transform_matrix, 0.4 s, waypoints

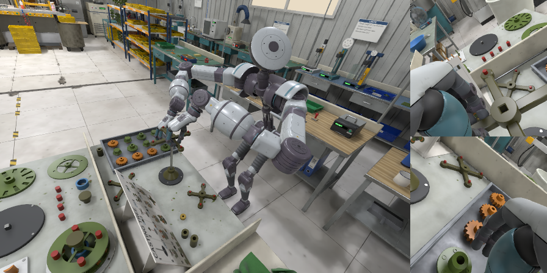R 668 -256 849, 1 0 -100, 98 18 1, 40, tips 21 28 153, 33 88 155, 9 88 154. L 751 50 1060, 0 -3 -100, -100 -1 0, 12, tips 22 -42 153, 34 -74 155, 9 -74 154. Base. Camera 1133 719 1643, -53 -63 -57, -81 57 12
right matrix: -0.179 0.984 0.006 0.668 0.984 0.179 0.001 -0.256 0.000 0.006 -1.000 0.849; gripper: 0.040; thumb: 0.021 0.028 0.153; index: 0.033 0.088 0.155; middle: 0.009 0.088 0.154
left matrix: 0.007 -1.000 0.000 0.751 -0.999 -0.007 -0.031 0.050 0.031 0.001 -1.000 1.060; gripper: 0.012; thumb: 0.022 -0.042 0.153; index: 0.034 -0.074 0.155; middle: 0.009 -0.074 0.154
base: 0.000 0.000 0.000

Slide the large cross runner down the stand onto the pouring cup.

right thumb: 0.022 0.028 0.153
left matrix: 0.006 -1.000 0.001 0.751 -0.999 -0.006 -0.043 0.050 0.043 -0.001 -0.999 1.037; gripper: 0.000; thumb: 0.025 -0.070 0.142; index: 0.031 -0.058 0.149; middle: 0.008 -0.062 0.148
